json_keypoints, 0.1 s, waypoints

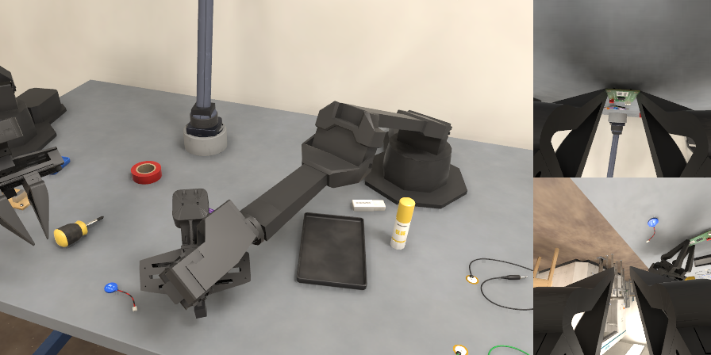R 479 -104 971, 45 60 -67, -81 59 -1, 18. L 408 101 866, -72 -18 -67, 26 -97 -1, 34. Camera 906 278 1392, -82 -12 -56, -15 99 1
{"right": {"points": [425.3, -175.5, 1050.9, 494.3, -115.3, 971.1, 463.9, -92.9, 970.6]}, "left": {"points": [495.0, 123.3, 946.3, 415.1, 75.3, 866.0, 401.2, 127.3, 866.7]}}

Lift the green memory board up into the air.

{"right": {"points": [426.1, -175.7, 1050.8, 494.5, -115.0, 970.9, 464.0, -92.7, 970.6]}, "left": {"points": [492.8, 133.8, 984.5, 417.5, 80.2, 904.7, 400.5, 121.4, 905.6]}}
